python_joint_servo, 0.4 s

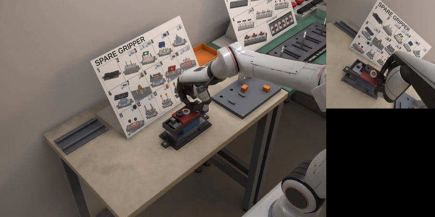R joints -1 -22 126 -11 44 -12, 507 29 92, 1 0 -100, 100 2 1, 9, tips 24 44 155, 26 85 156, 9 64 98, -14 60 88, -31 58 79. Torso joints 345. Base. Camera -169 690 942, 58 -46 -67, -65 -76 -4
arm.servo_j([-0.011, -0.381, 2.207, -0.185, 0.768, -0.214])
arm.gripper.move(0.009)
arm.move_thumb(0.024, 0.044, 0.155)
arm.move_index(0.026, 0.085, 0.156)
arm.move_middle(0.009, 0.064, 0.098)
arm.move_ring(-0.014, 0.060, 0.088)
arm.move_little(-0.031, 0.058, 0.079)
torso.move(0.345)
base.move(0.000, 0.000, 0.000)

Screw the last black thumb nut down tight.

arm.servo_j([-0.014, -0.380, 2.207, -0.190, 0.769, -0.210])
arm.gripper.move(0.015)
arm.move_thumb(0.017, 0.041, 0.155)
arm.move_index(0.032, 0.090, 0.157)
arm.move_middle(0.009, 0.064, 0.097)
arm.move_ring(-0.014, 0.060, 0.089)
arm.move_little(-0.030, 0.058, 0.078)
